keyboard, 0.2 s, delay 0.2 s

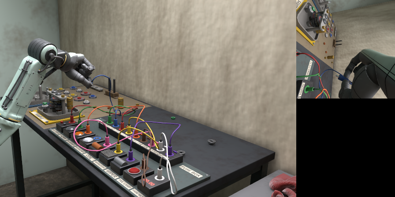R -206 272 1166, 68 68 28, -17 -23 96, 0, tips 23 43 128, 26 66 131, 8 54 75, -13 52 67. Base. Camera 476, 1 27 96, 100 -2 0

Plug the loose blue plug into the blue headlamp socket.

> d9 f12 s34 q3 l5 thumb 1 0 0
